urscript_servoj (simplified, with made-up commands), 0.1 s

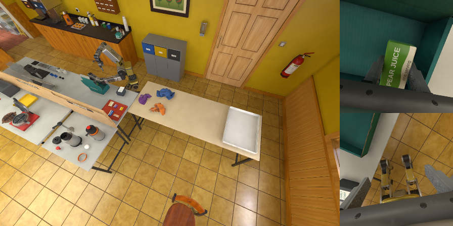R joints 145 23 -110 102 -40 86 -112, 336 -57 302, 0 0 -100, 0 -100 0, 110. L joints 89 5 -90 56 -98 91 -78, 564 43 74, 9 11 -99, 78 -63 0, 46. Torso joints 335. Base. Camera -258 1918 1733, -13 -49 -86, -96 28 -1
right: servoj([2.5307, 0.3969, -1.9279, 1.7885, -0.7068, 1.5010, -1.9488])
right: rq_move(0)
left: servoj([1.5585, 0.0956, -1.5783, 0.9823, -1.7130, 1.5885, -1.3641])
left: rq_move(148)
set_torso([0.335])
set_base([0.000, 0.000, 0.0000])

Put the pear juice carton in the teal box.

left: servoj([1.4952, 0.0912, -1.6085, 0.9701, -1.7461, 1.5218, -1.3607])
left: rq_move(155)
